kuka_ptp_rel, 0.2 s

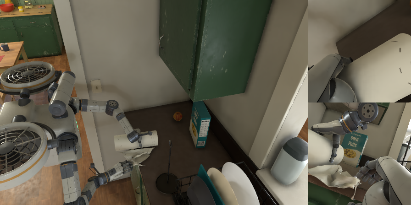R joints -2 60 -69 119 -88 -57 139, 342 -120 933, 69 39 -62, 68 -3 73, 52, tips 15 13 124, 21 80 126, 4 81 126, -12 81 122, -27 82 109. L joints 77 0 -100 72 53 -115 156, 474 49 964, 19 12 -97, -13 -98 -14, 89, tips 15 6 124, 21 -103 125, 4 -94 127, -13 -95 123, -28 -101 104. Torso joints 663. Camera 249 -1013 2107, 23 76 -60, 96 -29 1

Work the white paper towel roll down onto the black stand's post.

R: PTP_REL {A1 1.01, A2 1.87, A3 -0.50, A4 -0.37, A5 -3.26, A6 2.33, A7 0.89}
L: GRIP(73.9)
